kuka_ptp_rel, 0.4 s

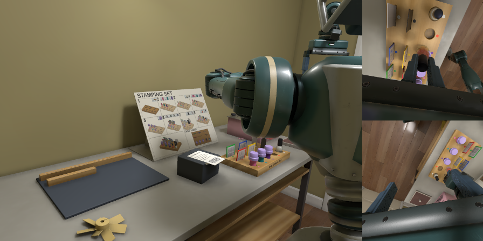R joints 132 22 -100 88 -52 98 -115, 411 -69 379, 0 0 -100, 0 100 0, 110. L joints 89 16 -83 76 -93 96 20, 523 49 157, 0 0 -100, -64 -77 0, 19. Torso joints 362. Base. Camera -521 349 414, 97 8 -24, 9 -99 5

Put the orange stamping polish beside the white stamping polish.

R: PTP_REL {A1 0.02, A2 0.08, A3 0.01, A4 0.08, A5 0.00, A6 -0.02, A7 0.01}
L: PTP_REL {A1 -4.02, A2 -5.97, A3 -2.75, A4 -7.67, A5 -3.23, A6 -4.93, A7 -1.67}
L: GRIP(14.0)
